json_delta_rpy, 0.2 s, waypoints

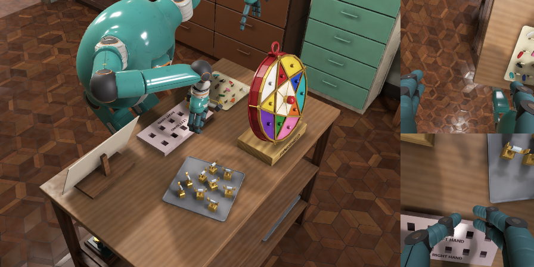R 463 -240 107, -1 0 -100, 7 -100 0, 17, tips 0 -18 146, 12 17 147, -12 16 147. L 362 379 211, 1 0 -100, 0 -100 0, 126, tips 0 75 145, 12 -74 147, -12 -74 147. Base. Camera 994 -1187 1090, -35 64 -68, 87 50 2

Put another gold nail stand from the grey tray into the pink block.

{"right": {"position": {"x": 49.1, "y": -34.5, "z": -7.5}, "rotation": {"roll": 0.2, "pitch": -0.3, "yaw": 2.8}, "thumb": {"thumb_x": 0.0, "thumb_y": -0.1, "thumb_z": 0.0}, "index": {"index_x": 0.0, "index_y": 0.1, "index_z": 0.0}}, "left": {"position": {"x": 0.1, "y": 0.0, "z": 0.0}}}
